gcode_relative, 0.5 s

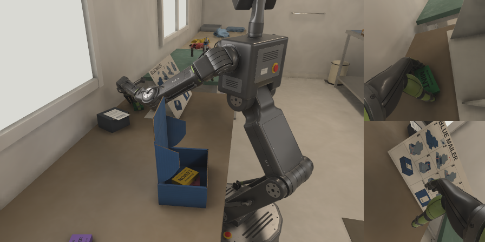R 374 -48 963, 21 -14 -97, 55 84 0, 96, tips 15 -13 123, 21 106 124, 4 106 125, -13 107 121, -28 103 103. L 600 260 816, -11 -29 -95, -88 47 -5, 87, tips 16 3 125, 21 -100 126, 4 -99 125, -12 -99 121, -27 -96 107. Base. Camera -664 1045 1435, 67 -60 -44, -67 -74 0

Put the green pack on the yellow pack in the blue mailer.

T2 G91 G1 X-0.6 Y0.8 Z44.6 A0.0 B0.0 C0.0 S70.3
T2 M100 (thumb) 0.6 -1.8 -0.8
T2 M100 (index) 0.5 3.1 0.4
T2 M100 (middle) 0.0 2.1 -0.1
T2 M100 (ring) 0.0 0.9 0.9
T2 M100 (little) -0.7 1.6 0.3
